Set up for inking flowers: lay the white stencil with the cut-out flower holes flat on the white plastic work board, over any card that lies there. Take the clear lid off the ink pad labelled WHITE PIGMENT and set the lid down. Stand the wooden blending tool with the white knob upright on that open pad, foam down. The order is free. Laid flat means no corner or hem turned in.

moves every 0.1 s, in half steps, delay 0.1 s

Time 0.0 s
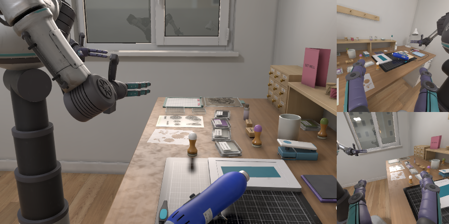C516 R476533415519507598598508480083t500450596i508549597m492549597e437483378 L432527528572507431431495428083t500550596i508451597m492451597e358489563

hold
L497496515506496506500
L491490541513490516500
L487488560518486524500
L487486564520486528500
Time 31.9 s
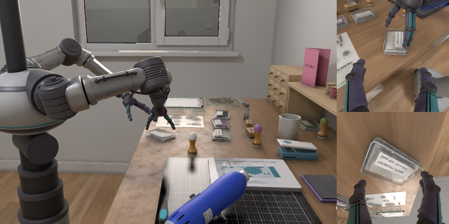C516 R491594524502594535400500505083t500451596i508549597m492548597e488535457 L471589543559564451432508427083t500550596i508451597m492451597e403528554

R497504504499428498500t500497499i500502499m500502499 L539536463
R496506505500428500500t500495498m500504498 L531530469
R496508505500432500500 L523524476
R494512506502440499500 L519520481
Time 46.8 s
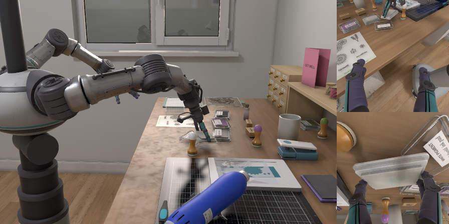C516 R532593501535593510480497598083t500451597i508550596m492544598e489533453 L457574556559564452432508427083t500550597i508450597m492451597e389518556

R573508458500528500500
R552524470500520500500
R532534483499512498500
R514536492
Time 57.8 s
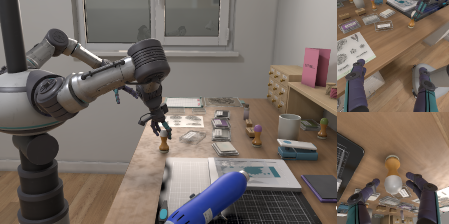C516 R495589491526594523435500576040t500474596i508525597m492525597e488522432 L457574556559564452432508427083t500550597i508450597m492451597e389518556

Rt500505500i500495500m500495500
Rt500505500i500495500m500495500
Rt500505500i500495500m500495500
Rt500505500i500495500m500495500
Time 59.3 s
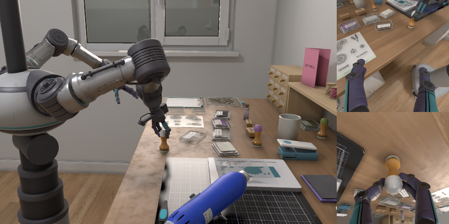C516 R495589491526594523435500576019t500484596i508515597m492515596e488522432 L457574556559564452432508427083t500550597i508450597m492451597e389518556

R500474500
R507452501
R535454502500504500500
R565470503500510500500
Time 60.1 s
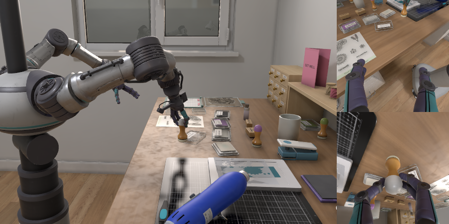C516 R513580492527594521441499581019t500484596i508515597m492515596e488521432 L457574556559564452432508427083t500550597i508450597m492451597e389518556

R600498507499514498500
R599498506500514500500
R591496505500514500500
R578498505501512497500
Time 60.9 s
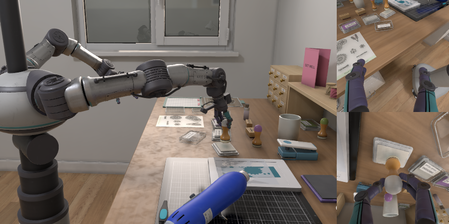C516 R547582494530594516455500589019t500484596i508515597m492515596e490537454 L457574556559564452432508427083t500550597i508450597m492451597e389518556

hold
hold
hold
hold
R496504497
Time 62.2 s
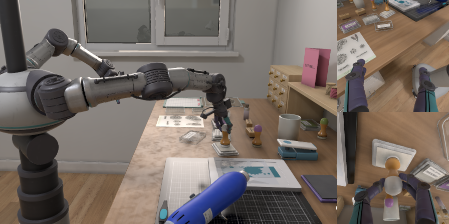C516 R546586494531594516455500589019t500484596i508515596m492515596e490538453 L457574556559564452432508427083t500550597i508450597m492451597e389518556

hold
Rt500511496i500492498m500493498
Rt500504499i500497500m500497500
Rt500499500i500501500m500501500
hold
Rt500499500
Rt500499500i500501500m500501500
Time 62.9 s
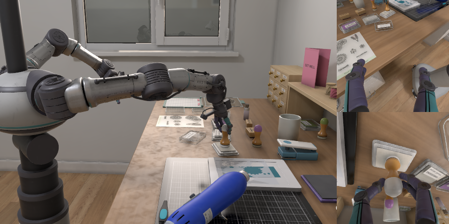C516 R546586494531594515455500589022t500482596i508516596m492516596e490538453 L457574556559564452432508427083t500550597i508450597m492451597e389518556

Rt500497500i500503500m500503500
Rt500493500i500507500m500507500
Rt500490500i500510500m500510500
Rt500489500i500512500m500512500
Rt500489500i500512500m500512500
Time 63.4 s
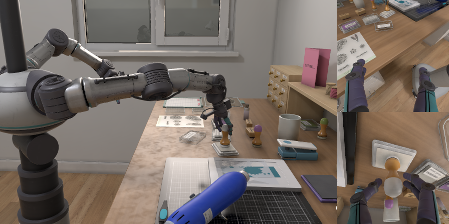C516 R546586494531594515455500589037t500475596i508523597m492523596e490538453 L457574556559564452432508427083t500550597i508450597m492451597e389518556

Rm500508500
hold
hold
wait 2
R491476496
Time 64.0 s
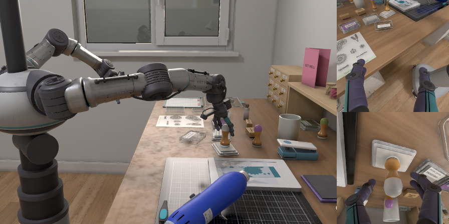C516 R546586494531594515455500589056t500466596i508533597m492533597e490538453 L457574556559564452432508427083t500550597i508450597m492451597e389518556

R482450492
R472434486
R464426481
R459426479e492452447
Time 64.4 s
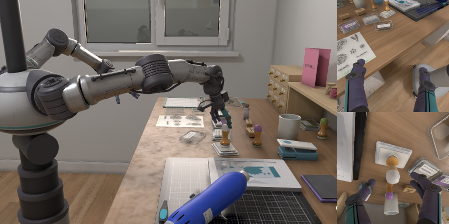C516 R543577492531594516455500589056t500466596i508533597m492533597e490530447 L457574556559564452432508427083t500550597i508450597m492451597e389518556

R459430479
R468442483
R475458488
R485478494
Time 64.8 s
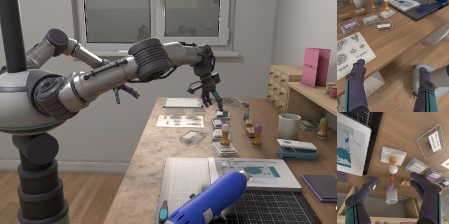C516 R535563488531594516455500589056t500466596i508533597m492533597e488521437 L457574556559564452432508427083t500550597i508450597m492451597e389518556

hold
hold
hold
hold
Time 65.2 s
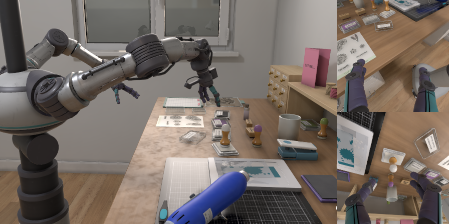C516 R533560487531594516455500589056t500466596i508533597m492533597e487519436 L457574556559564452432508427083t500550597i508450597m492451597e389518556

hold
hold
hold
hold
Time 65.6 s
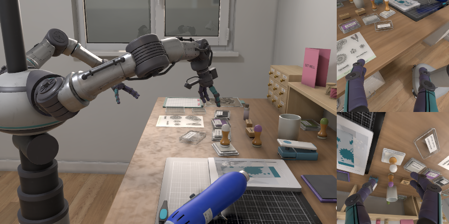C516 R533560487531594516455500589056t500466596i508533597m492533597e487519436 L457574556559564452432508427083t500550597i508450597m492451597e389518556

hold
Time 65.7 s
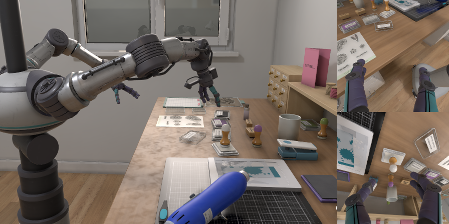C516 R533560487531594516455500589056t500466596i508533597m492533597e487519436 L457574556559564452432508427083t500550597i508450597m492451597e389518556

R499498498
hold
hold
R500500500
done
